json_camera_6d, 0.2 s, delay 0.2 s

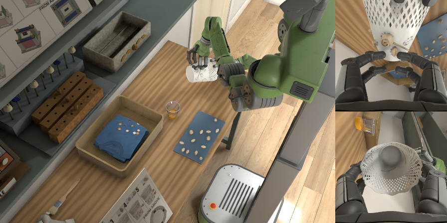R 227 -226 2029, -89 23 -40, 26 -46 -85, 112, tips 18 -64 147, 18 64 147, -18 64 147, -18 -62 147. L 137 -238 1948, -32 70 64, 46 71 -53, 21, tips 18 18 131, 18 -18 131, -18 -18 130, -18 18 130. Base. Camera 1606, 3 -62 -78
{"right": {"position": [0.227, -0.226, 2.029], "rotation": [0.381, 0.857, -0.347, 0.260, -0.460, -0.849], "gripper": 0.112, "thumb": [0.018, -0.064, 0.147], "index": [0.018, 0.064, 0.147], "middle": [-0.018, 0.064, 0.147], "ring": [-0.018, -0.062, 0.147]}, "left": {"position": [0.137, -0.238, 1.948], "rotation": [0.825, -0.123, 0.552, 0.463, 0.708, -0.533], "gripper": 0.021, "thumb": [0.018, 0.018, 0.131], "index": [0.018, -0.018, 0.131], "middle": [-0.018, -0.018, 0.130], "ring": [-0.018, 0.018, 0.130]}, "base": [0.000, 0.000, 0.000]}

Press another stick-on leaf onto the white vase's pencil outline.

{"right": {"position": [0.227, -0.226, 2.028], "rotation": [0.381, 0.858, -0.346, 0.265, -0.459, -0.848], "gripper": 0.097, "thumb": [0.018, -0.034, 0.150], "index": [0.019, 0.024, 0.148], "middle": [-0.017, 0.025, 0.148], "ring": [-0.017, -0.025, 0.148]}, "left": {"position": [0.136, -0.240, 1.948], "rotation": [0.824, -0.123, 0.552, 0.463, 0.708, -0.533], "gripper": 0.020, "thumb": [0.019, 0.017, 0.130], "index": [0.018, -0.019, 0.131], "middle": [-0.018, -0.017, 0.130], "ring": [-0.018, 0.017, 0.131]}, "base": [0.000, 0.000, 0.000]}
